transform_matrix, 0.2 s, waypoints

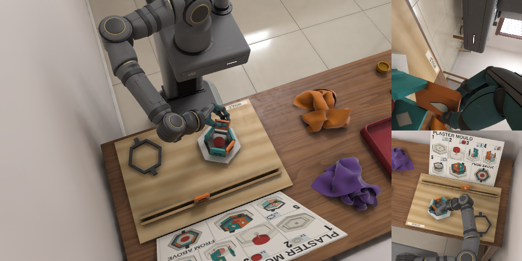R 411 -10 112, 39 69 -61, -87 49 0, 5, tips 12 29 104, 18 46 105, 3 47 105. Base. Camera 729 -212 870, -39 12 -91, 32 95 -1
matrix: -0.299 -0.870 0.393 0.411 -0.531 0.494 0.689 -0.010 -0.793 -0.003 -0.609 0.112; gripper: 0.005; thumb: 0.012 0.029 0.104; index: 0.018 0.046 0.105; middle: 0.003 0.047 0.105
base: 0.000 0.000 0.000

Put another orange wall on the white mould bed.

matrix: -0.299 -0.869 0.393 0.412 -0.533 0.494 0.687 -0.010 -0.792 -0.004 -0.611 0.083; gripper: 0.000; thumb: 0.013 0.038 0.102; index: 0.018 0.042 0.103; middle: 0.003 0.044 0.103
